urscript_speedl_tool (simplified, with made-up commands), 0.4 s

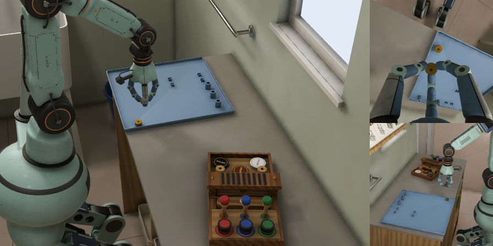R -135 1067 1502, -1 100 1, -15 -2 99, 20, tips 0 -18 146, 15 9 146, -15 9 146. Base. Camera 1189, 0 61 79, 100 0 0

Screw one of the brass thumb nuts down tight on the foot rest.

speedl(in_tool([-0.090, -0.217, -0.021, 0.01, -0.01, -0.33]), a=5)
rq_move(246)
set_thumb([0.000, 0.000, 0.000])
set_index([0.000, 0.000, 0.000])
set_middle([0.000, 0.000, 0.000])
set_base([0.000, 0.000, 0.000])
